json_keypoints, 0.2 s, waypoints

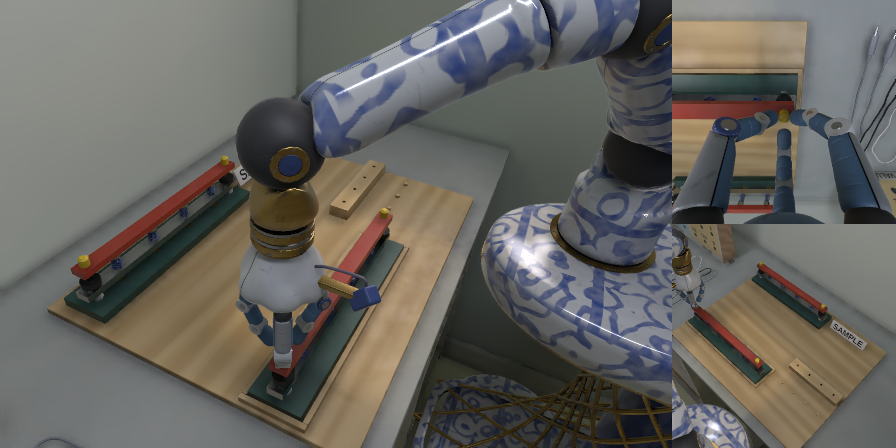R 398 443 123, 0 0 -100, 50 86 0, 17, tips 0 -17 146, 14 8 146, -14 8 146. Base. Camera 217 749 564, 31 -73 -61, -90 -43 6
{"arm": {"points": [397.9, 443.1, 243.1, 388.6, 426.8, 123.1, 407.1, 458.7, 123.0], "thumb": [0.0, -16.6, 146.4], "index": [14.4, 8.2, 146.4], "middle": [-14.0, 8.4, 146.4]}, "base": [0.0, 0.0, 0.000]}

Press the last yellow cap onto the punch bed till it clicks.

{"arm": {"points": [398.3, 442.7, 242.6, 391.0, 429.9, 122.6, 405.5, 454.8, 122.6], "thumb": [0.0, -11.6, 146.4], "index": [10.4, 6.1, 146.4], "middle": [-10.0, 5.4, 146.4]}, "base": [-0.1, -0.1, 0.000]}
